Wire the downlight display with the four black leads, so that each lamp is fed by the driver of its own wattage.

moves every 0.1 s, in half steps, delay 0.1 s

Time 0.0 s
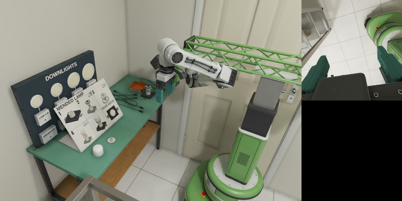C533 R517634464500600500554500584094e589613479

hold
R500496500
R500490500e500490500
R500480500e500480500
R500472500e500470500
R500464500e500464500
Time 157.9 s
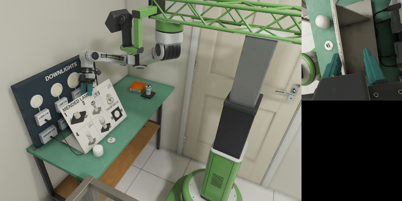C533 R403673531497588453414521546049e483642588

R538436499
R556436481e520480523
R567436470
R571436465
R562446468
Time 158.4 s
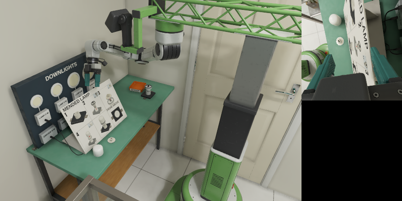C533 R416657527497589454414521547070e487636594

R547460476
R529476486
hold
hold
hold
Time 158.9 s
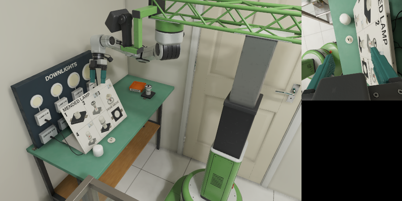C533 R424649523497589454414521546070e489634596

hold
hold
hold
hold
hold
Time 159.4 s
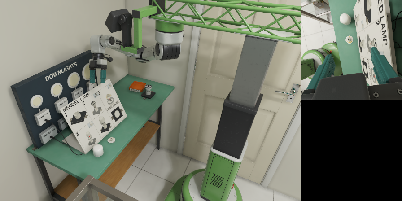C533 R424649523497589454414522546070e489634596

hold
hold
hold
hold
hold
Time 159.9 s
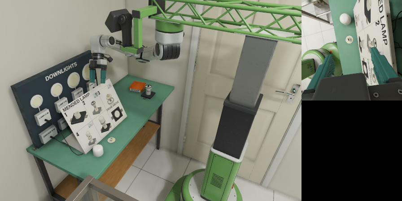C533 R424649523497589454414522546070e489634596

done
